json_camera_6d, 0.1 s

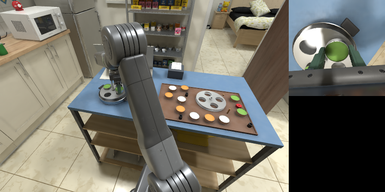R -160 -47 860, 0 75 66, 22 64 -73, 52. Base. Camera 616, 0 -75 -66
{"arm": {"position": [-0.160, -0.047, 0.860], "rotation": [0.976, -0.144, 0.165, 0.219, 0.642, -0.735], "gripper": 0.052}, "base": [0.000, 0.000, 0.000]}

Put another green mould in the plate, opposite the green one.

{"arm": {"position": [-0.164, -0.046, 0.862], "rotation": [0.976, -0.141, 0.168, 0.219, 0.645, -0.732], "gripper": 0.043}, "base": [0.000, 0.000, 0.000]}
